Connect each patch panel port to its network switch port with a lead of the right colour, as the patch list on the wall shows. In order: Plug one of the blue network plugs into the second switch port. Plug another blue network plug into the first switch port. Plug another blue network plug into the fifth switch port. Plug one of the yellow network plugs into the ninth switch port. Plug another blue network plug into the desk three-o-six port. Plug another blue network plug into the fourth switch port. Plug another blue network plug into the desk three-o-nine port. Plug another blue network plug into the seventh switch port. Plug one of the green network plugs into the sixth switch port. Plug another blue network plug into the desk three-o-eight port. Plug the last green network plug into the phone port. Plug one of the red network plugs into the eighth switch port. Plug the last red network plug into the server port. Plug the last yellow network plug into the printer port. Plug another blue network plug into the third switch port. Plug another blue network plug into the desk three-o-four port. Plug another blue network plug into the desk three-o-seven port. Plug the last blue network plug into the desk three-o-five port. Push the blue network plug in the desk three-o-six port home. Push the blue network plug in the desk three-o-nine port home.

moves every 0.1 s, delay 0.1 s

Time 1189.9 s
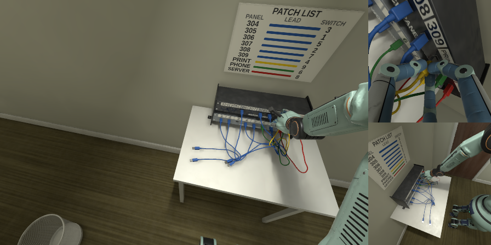C552 R608649368519567572590459514006t500487645i505502641m488508646e573535279

R500500499502499503500t499510495i499500500m511488492
Rt499510495
Rt499510495
hold
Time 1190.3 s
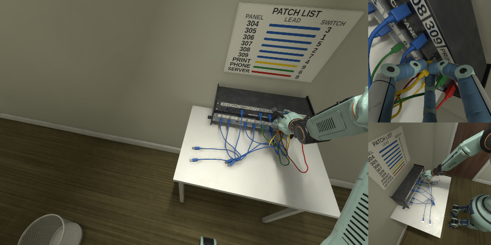C552 R608649368517566573591462514006t500487645i504502641m488508646e573535279

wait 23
Rt499511494i500499500
hold
hold
hold
hold
hold
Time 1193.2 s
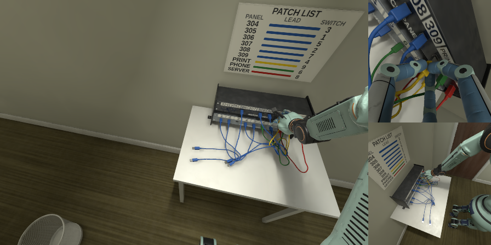C552 R608649368517566573591462514006t500487645i505502642m488508646e573535279

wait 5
Rt499511495m510487492
hold
hold
hold
R500501501
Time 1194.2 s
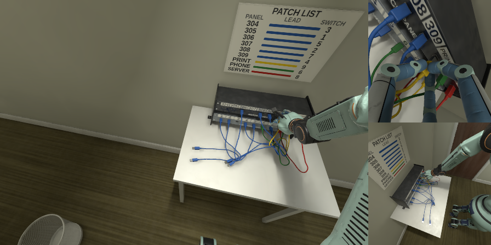C552 R608649368517566573591462514006t500487645i505502642m487508646e573535279

R501501501
R501501503
R501500505
R501500504
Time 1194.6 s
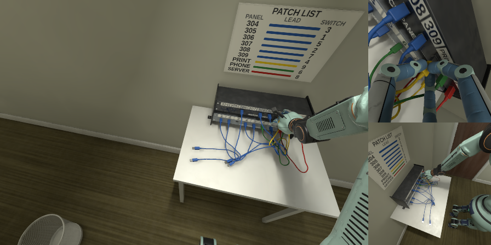C552 R608649369517566573591462514007t500487645i505502642m487507646e574536280

hold
Rt499512494i496499498m513486491
Rt499514492i494498496m514485489
Rt499515492i492497495m516484488
Rt499515492
Rt499515492i494497496
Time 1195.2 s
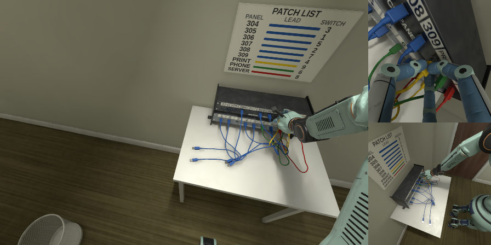C552 R608649369517566573591462514005t500487645i503502640m487507646e574536280

Rt499515492
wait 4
Rt499515492i496497498
Rt499515492
Rt499515492
Rt499515492
Rt499515492i496498498
Rt499515492
Rt499516491
hold
Rt499516491i497498498
Rt499516491m517484487
Rt499515491
Rt499515491
Rt499515492
Rt499515492
Rt499515492i497498499
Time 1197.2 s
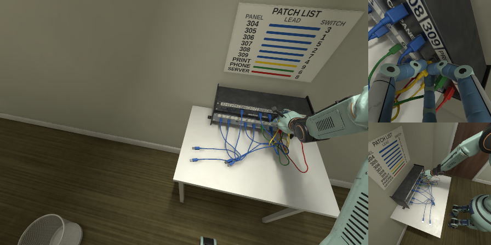C552 R608649369517566573591462514005t500487645i503502640m487507646e574536280

R501500503t499515491
R501500505t499516491i498498499
R501501506t499515491
R501501506t499515492m517485488
R501501505t499515492
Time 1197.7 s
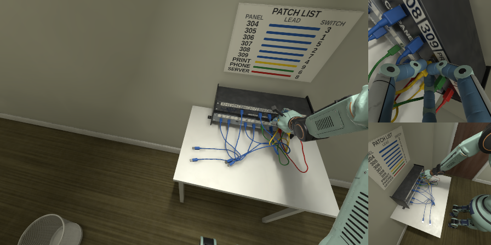C552 R609649371517566573591462514005t500486645i503501640m487506646e574537280

Rt499516492
Rt498516492
Rt498516492
Rt498516491i499499500
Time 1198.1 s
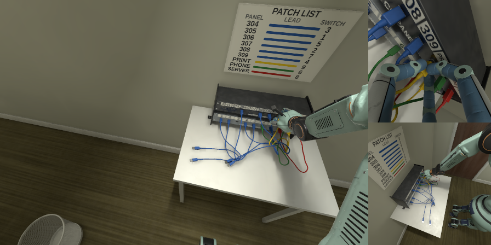C552 R609649371517566573591462514005t500486646i503501640m487506646e574537281

Rt498516491
Rt498516491
Rt498516491
Rt498516491i500498500
Rt498516491m517486488
Rt498516491
Rt498516491
Rt498516491
Rt498516491i500499501
Rt498516491
Rt498516491
Rt499512493i500499500m513489491
R501501501t500504498m505496498
R501501500t500499500i500501500m499500500
R501500499t500497500i502502500m497501500
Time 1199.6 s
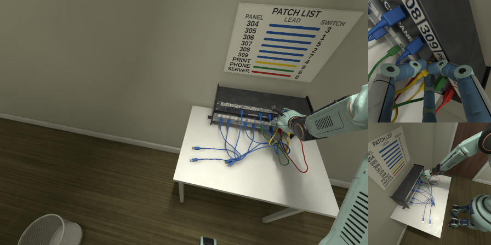C552 R609649371517566573591462514007t500486646i504501641m487507646e574537280

R500499498i503502500m497501500
R499499493
R498500488t500499500
R498502487m500500499
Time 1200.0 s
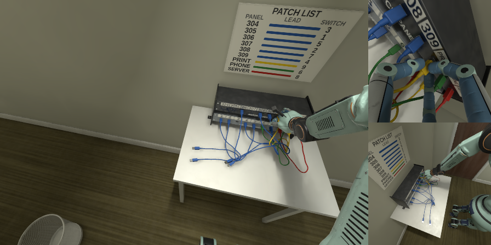C552 R608649368517566573591461514013t500483646i506503641m484508646e573535279

R498504489m501500500
R498503494i505503502m500501500
R499501498t500499501i507505504
Rt500498501i508505505m499501501
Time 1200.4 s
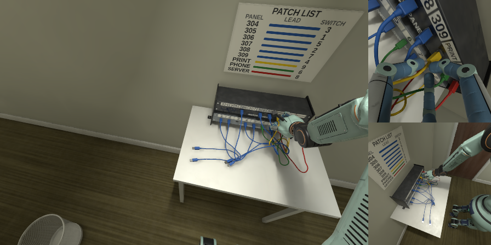C552 R608650365517566573591462514014t500482646i509504642m484508646e574535278

Ri506504504
Ri504503502
hold
Rm500501500
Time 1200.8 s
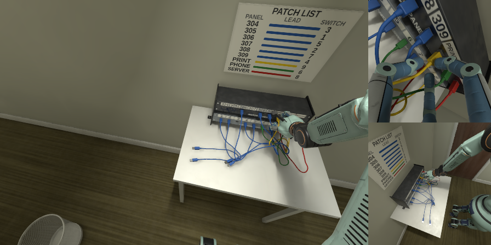C552 R608650365517566573591462514023t500480647i516510646m483509647e574535278

Ri501500500
Rt500508500i497498500m507497500
Rt500510500m508495500
hold
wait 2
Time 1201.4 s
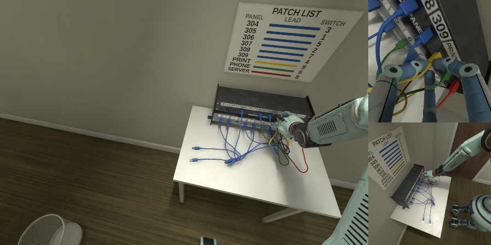C552 R608650365517566573591462514010t500489647i514508646m490506647e574535278

hold
Rt500503498m502499499
Rt500504498m503499499
Rt500505498m504498499
Rt500505498
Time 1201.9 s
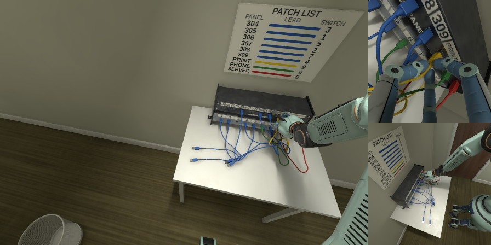C552 R608650365517566573591462514008t500490647i513508646m491505647e574535278

Rt500506497m504497498
hold
Rt500506497m504496497
hold
R500500503
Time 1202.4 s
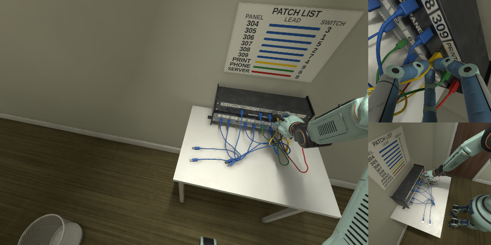C552 R608650365517566573591462514008t500490647i513508646m492506647e574535278

R500499505
R502499508
R504499512
R504500513t500500501m501499500
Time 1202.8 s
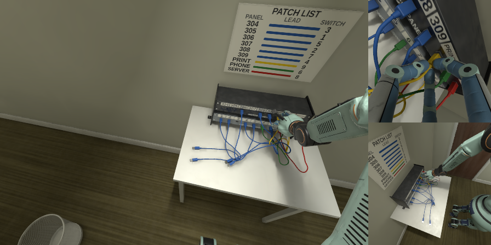C552 R608650367517566573591462514009t500490646i513508646m490505647e574535279

R503500511m503499500
R504500512m505500499
R504501512t500504499m507502499
Rt500506497m509503498
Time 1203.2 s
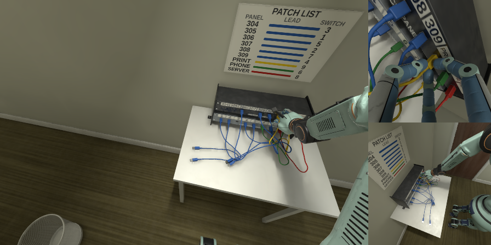C552 R609649369517567573591462514010t500488648i513508646m490504647e574536280

Rt500508496m510504497
hold
Rt500502499m502500499
Rt500494500i501501500m495503499
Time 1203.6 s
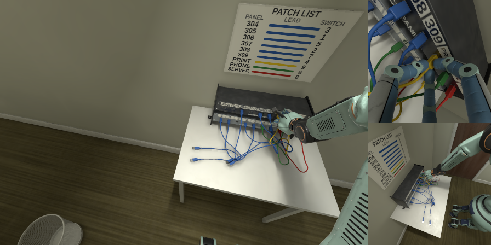C552 R609650369517567573591462514009t500489647i513508646m490505647e574536280

R501500504t500484499i508504500m487508499
R500499498t500483499m486510499
R498495489
R495487481500499500500t500498500m495503500
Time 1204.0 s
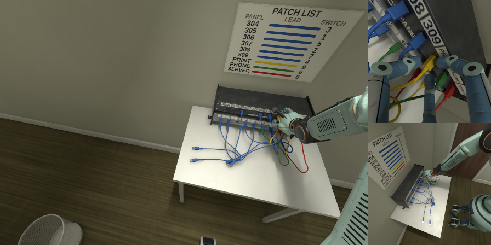C552 R608648366517566573591462514035t500472646i520511646m478513646e573535278

R491481476499493500500t500503501m499501501
R488481473498486500500m502499501
R484488475497478499500
R481496478497472499500
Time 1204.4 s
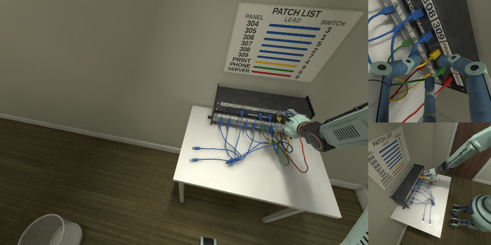C552 R603641356503567574586461532034t500475647i521512646m477513647e572527269

R481502481496469500500m501499500
R480503481495468500500m501499500
R480504481495468499500
R479504482495468499500
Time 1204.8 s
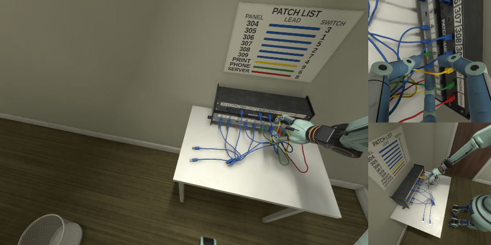C552 R593642348473571564563463568033t500475647i521512646m479512647e576527267

R478507484495468498500
R478510486496468497500
R476513488497468496500
R475515490497469496500
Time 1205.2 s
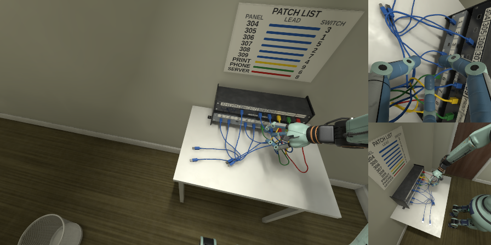C552 R583646341451576542523465591033t500475647i521512646m479512647e578531271

R474515491497469495500
R474515491497470495500
R474516491497469495500
R474516491498470495500
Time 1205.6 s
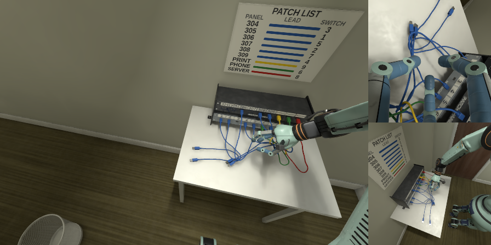C552 R572652336444581514478469592033t500475647i521512646m479512647e576536278

R472521492498470495500
R471527494498472495500
R475534497498480496500
R480538501499489498500
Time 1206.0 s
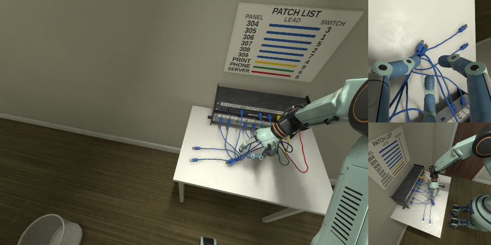C552 R560664333449585490442474577033t500475647i521512646m479512647e571543287

R485534502500495499500
R491525502501498499500
R495513501
hold
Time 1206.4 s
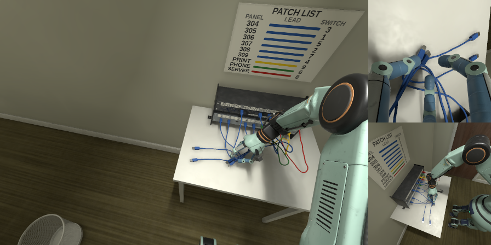C552 R555675333450586488438474574033t500475647i521512646m479512647e570550293

R500501500
hold
R500499499t500495500i504503500m496503500
R500495495t500494500i505503500m495503500
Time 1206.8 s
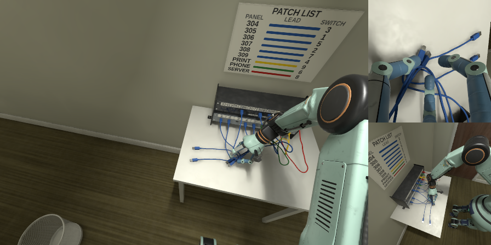C552 R555675333450586488438474574034t500475647i522512646m478512647e570550293

R499491490t500495500
R491492492500499500500
R484495498500498500500
R482502506499497500500
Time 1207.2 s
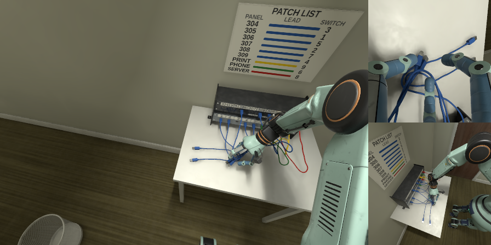C552 R552672331450586488437474573045t500470647i526515646m474515647e568547291

R485508513498496500500
R492512515498497500500
R499514515498498500500
R504515512498498499500
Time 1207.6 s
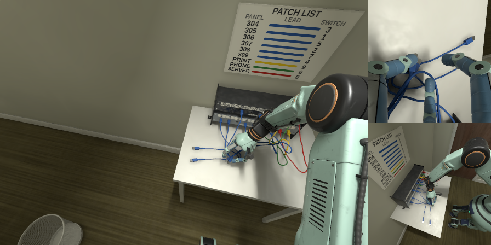C552 R548677336451586483434476571045t500470647i526515646m473515647e566553296

R505515510497498499500
R506513505497499499500
R506511501498500499500m501500500
R505508496
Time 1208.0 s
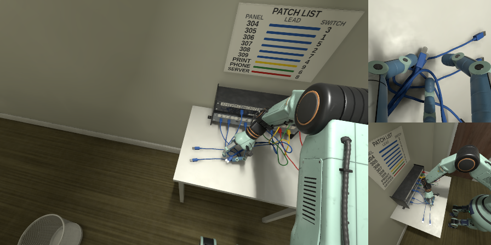C552 R551682339453586479432480571045t500470647i526515646m474515647e567560300

R504506492499500500500
R504504491
R503504492499500499500
R502502495
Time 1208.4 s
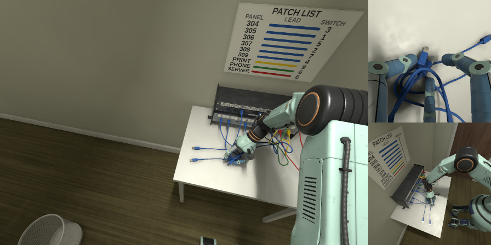C552 R552685335453585478432481571044t500470647i526515646m474515647e568560300

hold
hold
hold
R505493498501505501500
R509485496502510501500
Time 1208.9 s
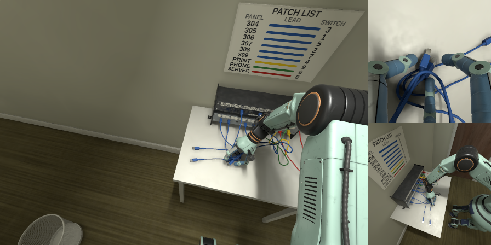C552 R553684335453586478433482572044t500470647i526515646m474515647e569559299

R511481493503516500500
R509483491503522500500
R505487489503526501500
R502490488502529501500
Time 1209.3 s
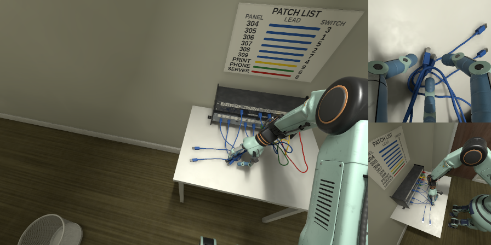C552 R557677332449586495455478586044t500470647i526515646m474515647e572548291

R501492487502529501500
R500492487502530501500
R499494489502530500500
R497496490502530500500
